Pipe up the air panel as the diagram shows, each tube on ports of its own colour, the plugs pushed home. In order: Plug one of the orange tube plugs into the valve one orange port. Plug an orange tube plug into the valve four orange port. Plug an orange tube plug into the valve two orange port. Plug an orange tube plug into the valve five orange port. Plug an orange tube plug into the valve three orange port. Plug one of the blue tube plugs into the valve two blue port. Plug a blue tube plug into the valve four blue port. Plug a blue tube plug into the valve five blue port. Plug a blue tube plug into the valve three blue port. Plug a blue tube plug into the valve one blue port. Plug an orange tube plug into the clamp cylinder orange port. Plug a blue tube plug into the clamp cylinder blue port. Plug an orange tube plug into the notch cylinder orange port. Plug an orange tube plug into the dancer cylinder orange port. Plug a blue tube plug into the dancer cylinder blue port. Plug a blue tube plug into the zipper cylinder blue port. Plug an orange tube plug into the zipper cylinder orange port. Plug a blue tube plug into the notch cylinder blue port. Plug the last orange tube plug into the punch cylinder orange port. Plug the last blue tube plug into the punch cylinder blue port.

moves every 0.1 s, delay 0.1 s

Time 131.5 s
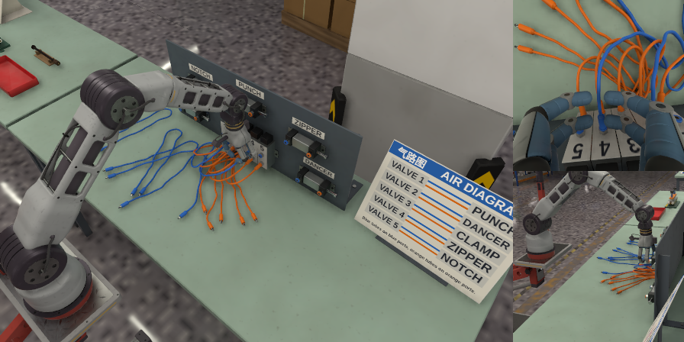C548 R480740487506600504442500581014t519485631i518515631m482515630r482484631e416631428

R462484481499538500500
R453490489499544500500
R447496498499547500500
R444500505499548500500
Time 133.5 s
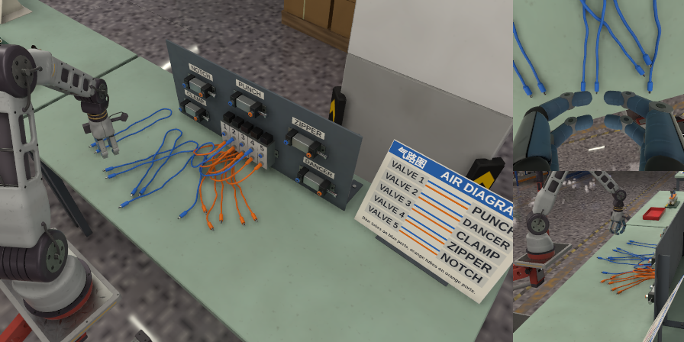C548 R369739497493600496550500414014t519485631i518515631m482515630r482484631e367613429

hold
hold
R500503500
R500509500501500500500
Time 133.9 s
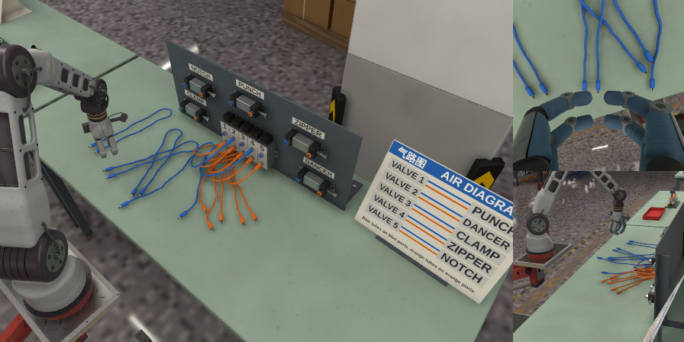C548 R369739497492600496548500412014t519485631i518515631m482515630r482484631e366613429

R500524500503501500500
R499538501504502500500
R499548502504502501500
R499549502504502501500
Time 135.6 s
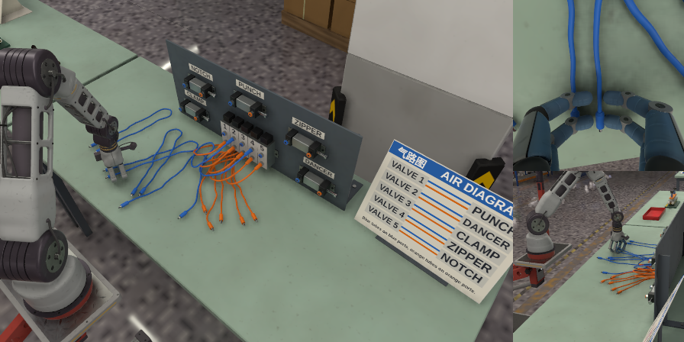C548 R368770498491599504545508411011t519486631i518513631m482514630r482486630e369627448

Rt500502498i500496497m500496498r500504498
Rt500502498i500495497m500496497r500504498
Rr500505498
Rm500495498
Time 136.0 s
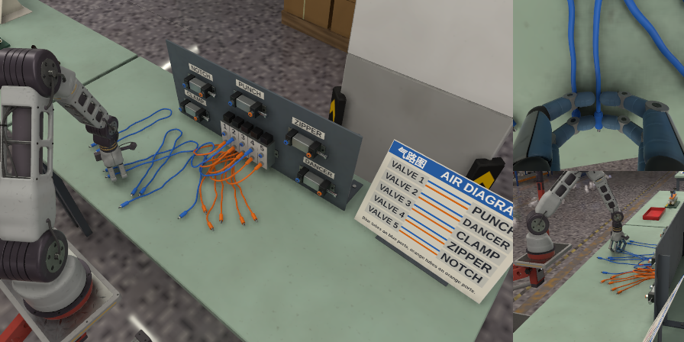C548 R368770498491599504545508411003t519489629i518508628m482512630r482488629e369627448

Rt500502500i500497499m500494498r500506498
Rt500503499i500496498m500493497r500507497
Rt500503499i500496498m500492496r500508497
Rt500504498i500494497m500491495r500510496
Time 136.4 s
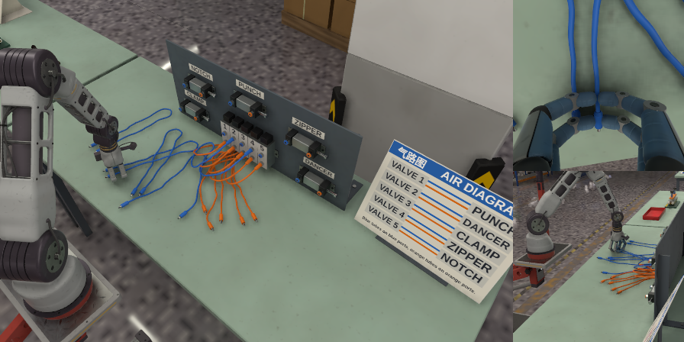C548 R368770498491599504545508411001t519491629i518507628m482511630r482488629e369627448

Rm500490495
Rt500505498i500493497m500489495r500511495
R500500500t500506497i500492496m500488494r500512494
R500492500499500499500i500491495m500487493r500513493
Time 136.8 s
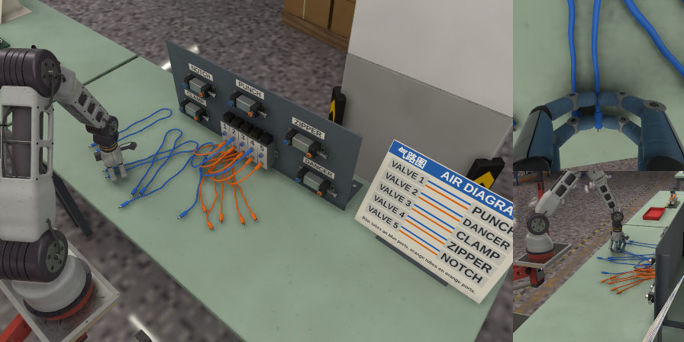C548 R368770498491599504545508411000t519491629i518507629m482511630r482488630e369627448

R500481500497500498500t500507496i500489494m500486492r500515493
R500476500497500498500t500508495i500488493m500485491r500515492
R500481500497500498500r500516491
R500489500m500484491
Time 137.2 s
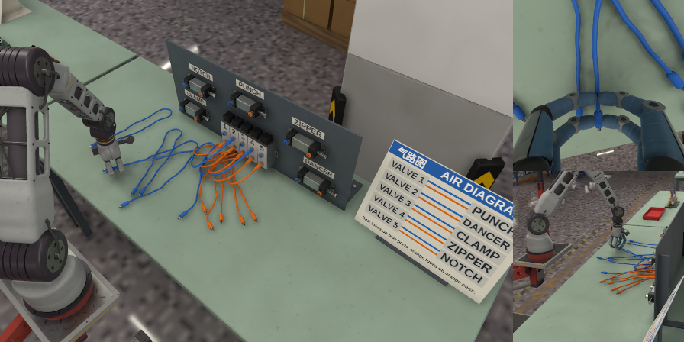C548 R368762498493600500545503411000t519491630i518507629m482511631r482488631e367623443

hold
Rr500516491
Ri500487493m500484490
Rt500509495
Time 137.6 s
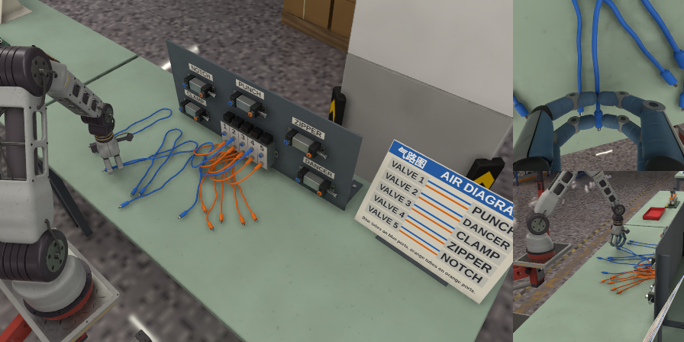C548 R368761498494600500546502411000t519491630i518507629m482511631r482488631e367622442

R501499500t500512492i500483489m500479486r500521487
R502498500500498500500t500513491i500482487m500478485r500522485
R508494498500492500500i500481487r500523485
R517488495500484500500t500514490i500480486m500476483r500524484
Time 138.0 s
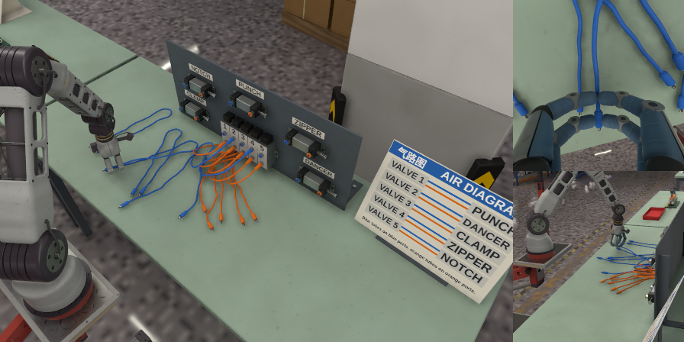C548 R370760498494600499550502414000t519491631i518507630m482511632r482488631e368622442

R528481493500475500500i500480485r500524483
R538475491500466500500t500515489i500479485m500475482r500525483
R544471488499460500500i500478484m500474481r500526482
R546469487499458500500t500516488
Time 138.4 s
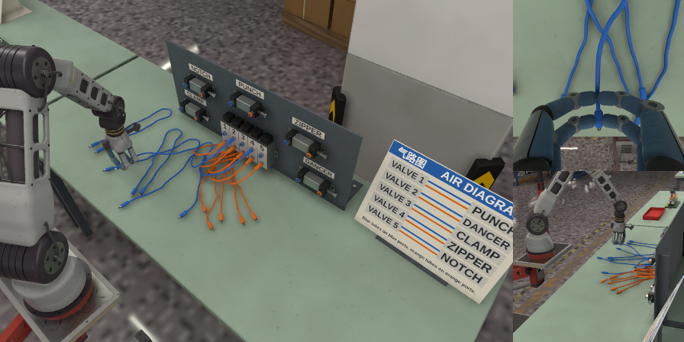C548 R385749493495600496584502447000t519492631i518507630m482511632r482488631e374617434

R548472488500456500500i500478483r500526481
R550477487500455500500
R552484487500453499500
R554490486500451499500
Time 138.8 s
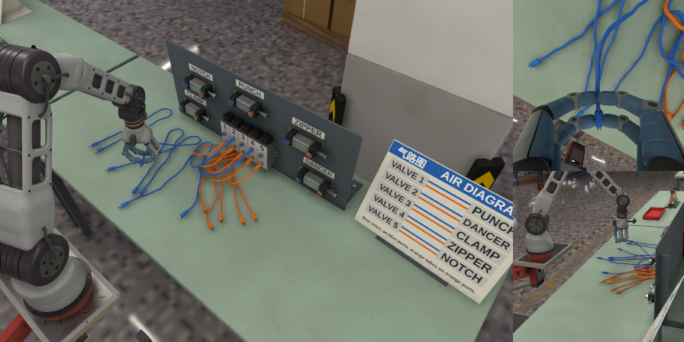C548 R407739487499600494599502512000t519492631i518507630m482511632r482488632e381613426

R554495485500450499500m500473480
R555497485500450499500
R555497486500450499500
R554498486500450500500i500477483
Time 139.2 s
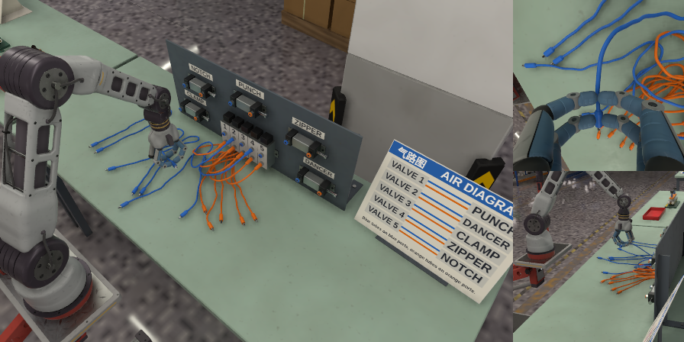C548 R429737481503600495571501570000t519492631i518507630m482511632r482488632e388614423

R553498486501451500500
R552498486501453499500
R551498486500454499500
R552500488500454499500
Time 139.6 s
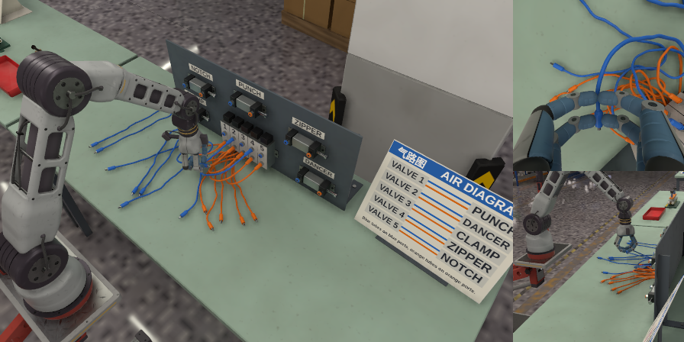C548 R455736474506600499498501600000t519492631i518507630m482511632r482488632e400616419

R552503491501455499500
R549509497501459499500
R545513504500465499500
R539516511500472500500
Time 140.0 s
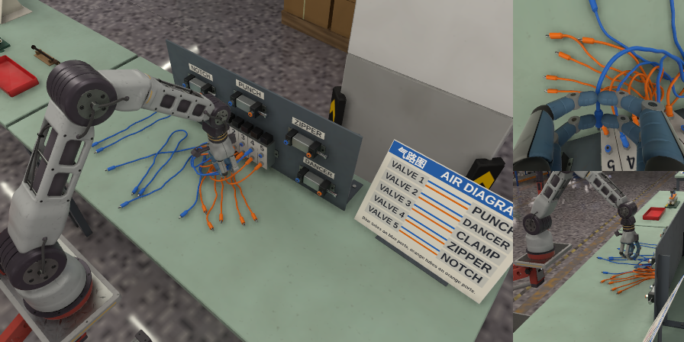C548 R476740472506600503441501581000t519492631i518507630m482511632r482488632e413623420

R533517515501479500500
R526515517501487499500
R519511516500493499500
R512506513
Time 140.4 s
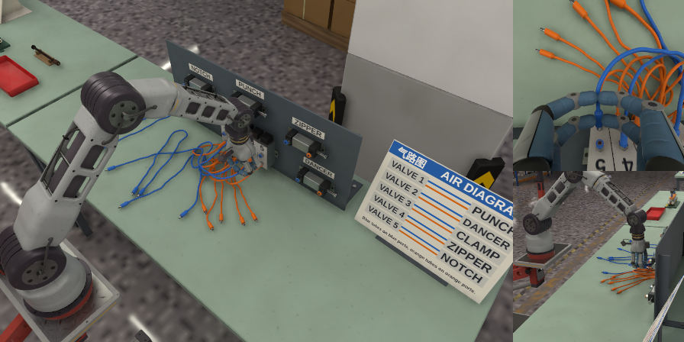C548 R487745478505600505425500567000t519492631i518507630m482511632r482488632e421632424

R507503508500499500500
R504501504
hold
R500500501
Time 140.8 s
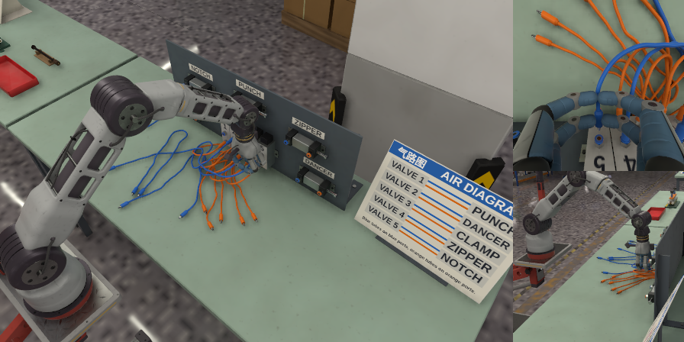C548 R490747481504600505424500565000t519492631i518507630m482511632r482488632e424636427

hold
hold
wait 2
R501500501
R503500502
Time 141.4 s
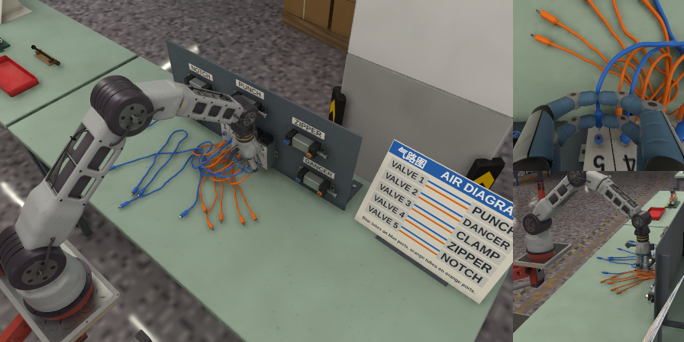C548 R490747481505600505424500565000t519492631i518507630m482511632r482488632e424636427

R505499505499499500500
R506499507499499501500
R506499508
R507499507
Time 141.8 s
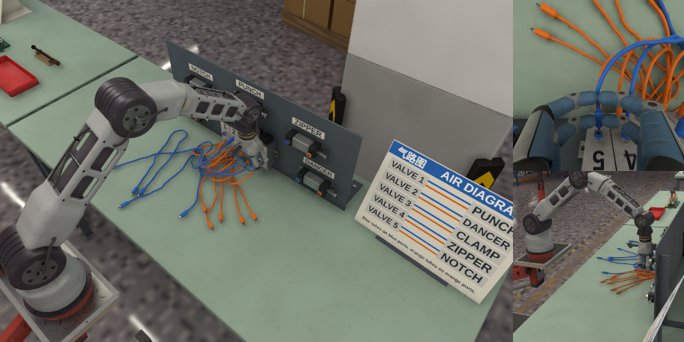C548 R492746484504600504424500565000t519492631i518507630m482511632r482488632e425638429

R506500506
R505501506r500527481
R506500507
R506500508
